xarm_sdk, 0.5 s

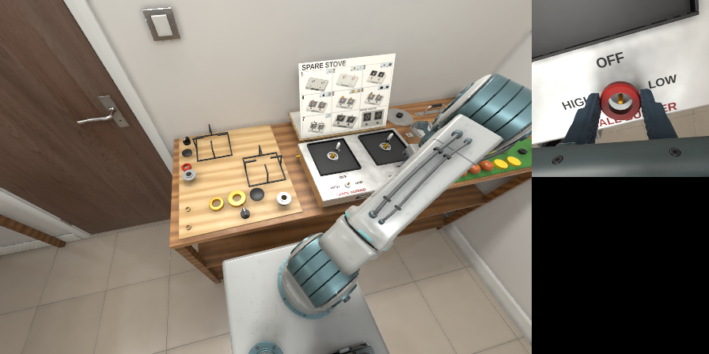R 339 -514 96, 0 0 -100, -19 -98 0, 40. Base. Head -14 54. Camera -6 133 728, 57 -14 -81, -24 -97 0
arm.set_servo_cartesian([339.3, -514.0, 96.3, -179.9, 0.1, -11.2])
arm.set_gripper_position(311)
base.move(0.0, 0.0, 0.0)
head.move(-13.6, 54.3)

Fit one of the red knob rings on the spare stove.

arm.set_servo_cartesian([340.3, -514.1, 86.3, -179.9, 0.1, -11.2])
arm.set_gripper_position(233)
